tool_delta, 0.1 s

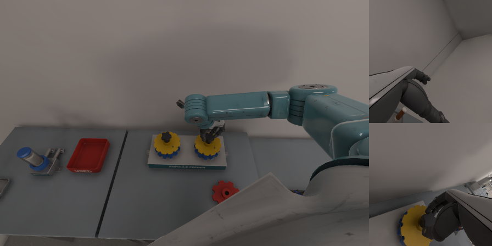R 96 557 387, -11 99 -4, 88 12 46, 31, tips 8 22 124, 23 65 125, 5 71 125. L -492 406 49, -12 -13 98, 94 29 15, 96, tips 15 12 123, 21 -106 124, 4 -106 125. Base. Head -28 51. Camera 1548, 0 78 63, 100 0 0

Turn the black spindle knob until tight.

R495499500500499497485t505508499i499496499m500496499 L501500499500500500500 B500500500
